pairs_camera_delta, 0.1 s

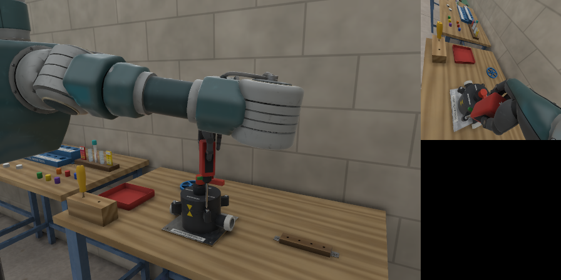R -12 41 874, -2 98 21, -27 -21 94, 37, tips 14 19 124, 21 70 126, 5 71 125, -13 66 122, -28 66 109. Base. Camera 538, -1 -97 -24

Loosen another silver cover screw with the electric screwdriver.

position x=+0 y=-45 z=-9 rotation rx=+0.1 ry=-0.1 rz=+0.0 grip=-15 thumb thumb_x=+0 thumb_y=+22 thumb_z=-5 index index_x=-1 index_y=-13 index_z=-3 middle middle_x=+0 middle_y=-7 middle_z=-2 ring ring_x=+0 ring_y=-2 ring_z=+0 little little_x=+0 little_y=+0 little_z=+0
